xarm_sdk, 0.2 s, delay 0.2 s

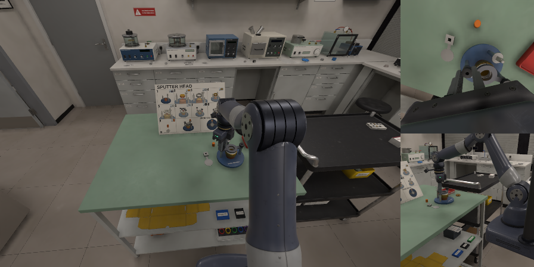R 580 72 97, 0 -1 -100, 78 -62 1, 23. Base. Head 3 40. Camera 26 157 649, 76 3 -65, 4 -100 0
arm.set_servo_cartesian([580.5, 72.4, 97.0, 179.6, 0.4, 51.3])
arm.set_gripper_position(180)
base.move(0.0, 0.0, 0.0)
head.move(2.5, 40.3)

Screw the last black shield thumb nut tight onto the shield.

arm.set_servo_cartesian([580.4, 73.6, 96.2, 179.6, -0.2, -4.3])
arm.set_gripper_position(152)
base.move(0.0, 0.1, 0.0)
